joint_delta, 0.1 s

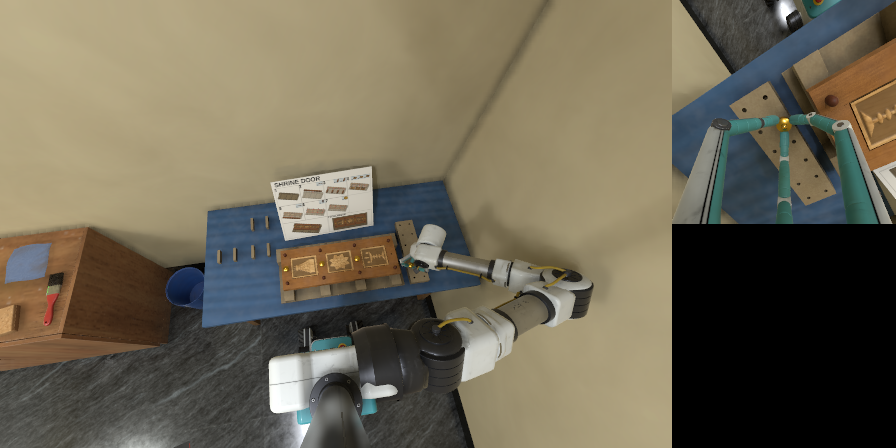R joints 49 77 -93 123 56 -61 25, 358 -379 61, 0 0 -100, 86 50 0, 18, tips 0 -15 198, 13 8 199, -13 9 199. Torso joints 529. Base. Camera 35 -20 1233, 43 -5 -90, -13 -99 -1

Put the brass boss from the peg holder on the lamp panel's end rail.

R528497525571518427545485t500519493i473484488m524486490 B500500500
